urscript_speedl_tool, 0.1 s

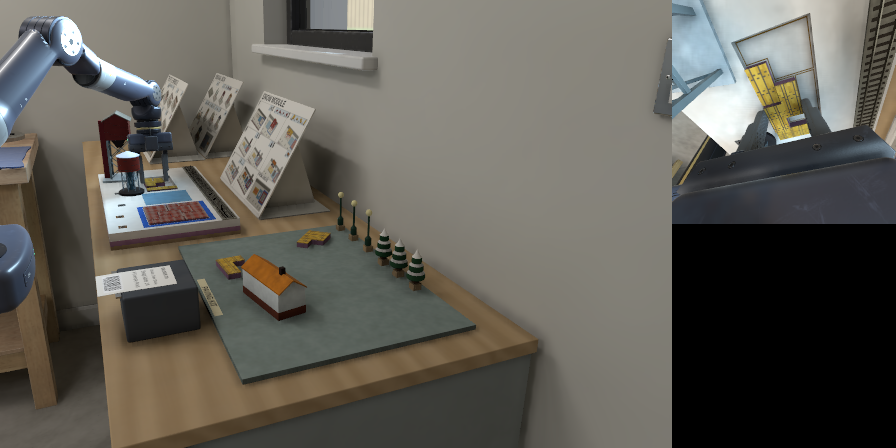R -491 395 1492, 7 99 -15, 91 0 41, 51. Base. Camera 452, 0 33 94, 100 -1 0

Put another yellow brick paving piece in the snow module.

speedl(in_tool([0.004, -0.002, 0.012, 0.00, 0.00, 0.00]), a=5)
rq_move(152)
set_base([0.000, 0.000, 0.00])
